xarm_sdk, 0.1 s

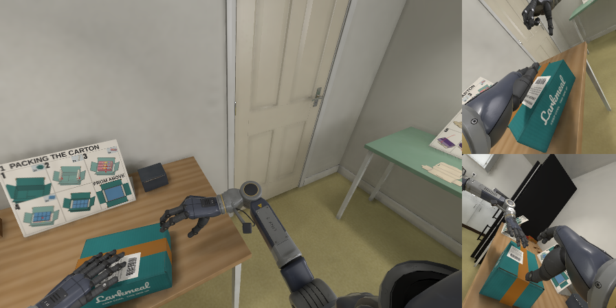R 484 -1 222, 4 71 -70, 6 70 71, 80, tips 15 -1 125, 24 94 126, 6 94 125, -10 40 66, -21 39 60. L 434 228 115, 25 -28 -93, -61 70 -38, 21, tips 55 -104 74, 29 -132 108, 6 -149 107, -17 -144 99, -40 -123 85. Base. Head -20 36. Camera 115 -31 736, 76 -28 -58, -34 -94 0
right.set_servo_cartesian([483.6, -1.4, 222.2, 134.5, -0.5, 175.9])
right.set_gripper_position(712)
right.move_thumb(14.8, -1.1, 124.7)
right.move_index(23.6, 94.1, 125.6)
right.move_middle(6.1, 94.4, 125.1)
right.move_ring(-9.8, 39.9, 66.2)
right.move_little(-21.5, 39.5, 59.5)
left.set_servo_cartesian([434.0, 228.2, 114.6, -157.7, 0.1, -139.0])
left.set_gripper_position(188)
left.move_thumb(55.3, -104.2, 74.0)
left.move_index(28.6, -132.3, 107.7)
left.move_middle(6.1, -148.6, 107.0)
left.move_ring(-17.1, -143.9, 98.9)
left.move_little(-40.0, -123.1, 84.9)
base.move(0.0, 0.0, 0.0)
head.move(-20.0, 35.6)

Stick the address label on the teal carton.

right.set_servo_cartesian([483.8, -2.5, 223.4, 135.0, -0.4, 175.9])
right.set_gripper_position(709)
right.move_thumb(14.9, -1.0, 124.8)
right.move_index(23.5, 93.9, 125.5)
right.move_middle(6.1, 94.2, 125.8)
right.move_ring(-9.8, 39.8, 66.2)
right.move_little(-21.3, 39.5, 59.6)
left.set_servo_cartesian([436.8, 266.4, 146.0, -157.9, 0.0, -139.2])
left.set_gripper_position(242)
left.move_thumb(55.2, -104.3, 74.0)
left.move_index(26.6, -141.2, 99.1)
left.move_middle(4.2, -153.1, 102.1)
left.move_ring(-17.4, -144.4, 98.3)
left.move_little(-40.0, -123.1, 85.0)
base.move(0.0, 0.1, 0.0)
head.move(-19.9, 35.5)
